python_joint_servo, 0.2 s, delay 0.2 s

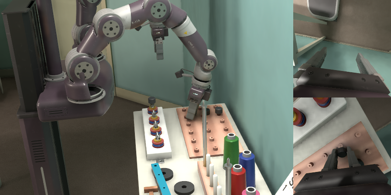R joints -9 40 25 83 12 47 24, 433 -94 10, -25 11 -96, 41 91 0, 32. L joints 23 9 22 114 0 35 -23, 357 315 121, 0 0 -100, 0 100 0, 94. Torso joints 669. Base. Camera 198 -1622 776, 4 91 -41, 99 -8 -7
right.servo_j([-0.159, 0.690, 0.430, 1.456, 0.212, 0.815, 0.421])
right.gripper.move(0.032)
left.servo_j([0.401, 0.166, 0.386, 1.986, -0.001, 0.604, -0.400])
left.gripper.move(0.094)
torso.move(0.669)
base.move(0.000, 0.000, 0.000)

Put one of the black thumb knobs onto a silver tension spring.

right.servo_j([-0.158, 0.667, 0.427, 1.470, 0.209, 0.826, 0.424])
right.gripper.move(0.021)
left.servo_j([0.401, 0.165, 0.386, 1.987, 0.000, 0.603, -0.401])
